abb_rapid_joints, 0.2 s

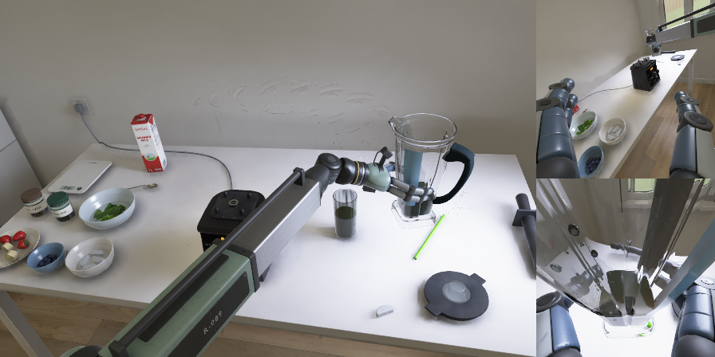R joints 64 87 241 113 53 -12, 247 -970 216, -40 -85 -35, -91 42 0, 84, tips 0 -52 145, 12 52 146, -12 48 146. L joints 11 92 140 86 -103 -21, 592 35 340, -3 -100 -7, -93 5 -37, 126, tips 0 75 145, 12 -74 147, -12 -74 147. Torso joints 587. Camera -348 -265 881, 74 -36 -57, -51 -85 -12
T_ROB_R: MoveAbsJ [63.6,87.0,240.8,113.2,52.9,-12.0], vmax, fine, tool0;
T_ROB_R: g_MoveTo 84.5;
T_ROB_R: Set_thumb [0.0,-51.9,145.1];
T_ROB_R: Set_index [11.5,51.8,146.5];
T_ROB_R: Set_middle [-11.5,47.6,146.4];
T_ROB_L: MoveAbsJ [11.4,92.1,139.6,86.4,-103.0,-20.7], vmax, fine, tool0;
T_ROB_L: g_MoveTo 126.1;
T_ROB_L: Set_thumb [0.0,75.2,145.4];
T_ROB_L: Set_index [11.5,-74.1,146.5];
T_ROB_L: Set_middle [-11.5,-74.1,146.5];
Set_torso [586.8];

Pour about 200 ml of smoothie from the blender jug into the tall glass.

T_ROB_R: MoveAbsJ [63.6,87.1,240.0,113.1,53.0,-12.0], vmax, fine, tool0;
T_ROB_R: g_MoveTo 69.8;
T_ROB_R: Set_thumb [0.0,-25.3,142.6];
T_ROB_R: Set_index [11.5,31.8,145.6];
T_ROB_R: Set_middle [-11.5,26.6,144.6];
